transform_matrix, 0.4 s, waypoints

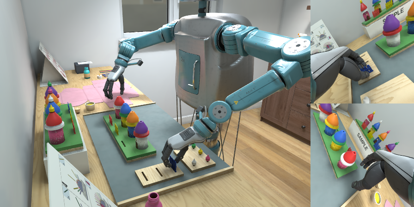R 489 -78 125, 1 -1 -100, 87 50 0, 60, tips 15 9 124, 21 84 126, 4 84 125. L 438 422 49, 12 -24 -96, -99 -5 -12, 17, tips 15 -31 125, 21 -63 125, 4 -63 125. Base. Camera 753 1012 520, -37 -85 -37, -92 40 -1
right matrix: -0.497 0.868 0.007 0.489 0.868 0.497 -0.005 -0.078 -0.008 0.004 -1.000 0.125; gripper: 0.060; thumb: 0.015 0.009 0.124; index: 0.021 0.084 0.126; middle: 0.004 0.084 0.125
left matrix: 0.020 -0.992 0.125 0.438 -0.969 -0.050 -0.241 0.422 0.245 -0.116 -0.962 0.049; gripper: 0.017; thumb: 0.015 -0.031 0.125; index: 0.021 -0.063 0.125; middle: 0.004 -0.063 0.125
base: 0.000 0.000 0.000

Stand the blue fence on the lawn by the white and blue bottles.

right matrix: -0.497 0.868 0.007 0.489 0.868 0.497 -0.005 -0.077 -0.008 0.004 -1.000 0.126
left matrix: 0.025 -0.993 0.117 0.438 -0.969 -0.053 -0.241 0.422 0.245 -0.107 -0.964 0.049; gripper: 0.002; thumb: 0.015 -0.040 0.125; index: 0.021 -0.056 0.125; middle: 0.004 -0.054 0.125
base: -0.001 0.000 0.000
